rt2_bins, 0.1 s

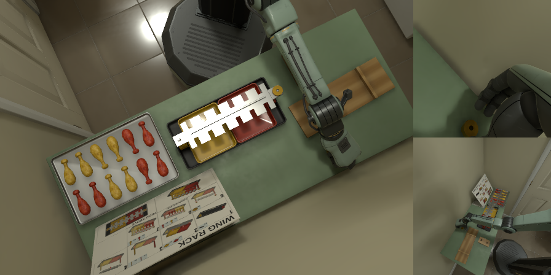R 511 537 890, -1 0 -100, 51 86 0, 44, tips 20 25 148, 31 87 150, 9 87 150, -14 48 79. Base. Camera 720 199 2028, -11 -5 -99, -31 95 -1

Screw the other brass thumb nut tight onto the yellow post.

0 128 128 122 128 128 128 176 128 129 128 128 126 128 128 126 128 128 128 128 128 128 128
